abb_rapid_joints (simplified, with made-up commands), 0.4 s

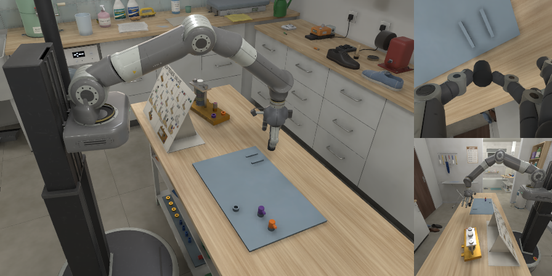R joints 3 61 13 69 -28 58 -78, 744 70 106, 1 4 -100, 27 96 4, 27, tips 0 -27 175, 30 95 176, 0 23 177, -30 98 175. Torso joints 881. Base. Camera 268 -1061 936, 14 81 -57, 99 -17 0
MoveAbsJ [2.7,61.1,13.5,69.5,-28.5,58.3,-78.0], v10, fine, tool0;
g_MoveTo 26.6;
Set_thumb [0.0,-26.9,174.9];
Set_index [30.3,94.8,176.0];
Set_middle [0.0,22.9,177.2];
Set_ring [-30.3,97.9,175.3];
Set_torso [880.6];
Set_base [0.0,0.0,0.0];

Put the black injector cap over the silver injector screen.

MoveAbsJ [-6.6,59.1,13.6,71.7,-28.0,57.7,-68.4], v300, fine, tool0;
g_MoveTo 11.8;
Set_thumb [0.0,-8.9,168.6];
Set_index [30.3,95.6,176.0];
Set_middle [0.0,-4.2,166.2];
Set_ring [-30.3,97.6,175.5];
